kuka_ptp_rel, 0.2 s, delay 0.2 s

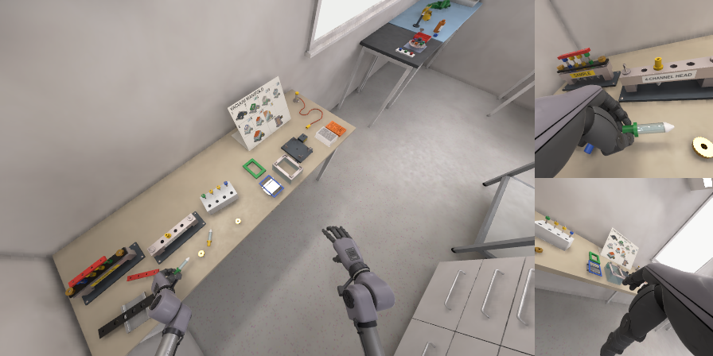R joints -38 9 127 22 -33 -18, 325 -255 208, 33 9 -94, 91 25 34, 96, tips 15 -12 123, 26 105 124, 5 106 125, -16 106 122, -40 102 103. L joints -37 12 91 -38 -39 116, 224 415 58, 28 -12 -95, -29 -96 4, 10, tips 15 -34 124, 21 -59 126, 5 -57 124, -12 -41 59, -27 -38 54. Torso joints 723. Base. Head 0 62. Camera 224 0 968, 47 0 -88, 0 -100 0

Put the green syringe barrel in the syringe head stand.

L: GRIP(0.0)
L: SET_ring({ring_x -0.1, ring_y -0.8, ring_z -1.6})
L: SET_little({little_x -0.2, little_y -0.8, little_z -1.8})
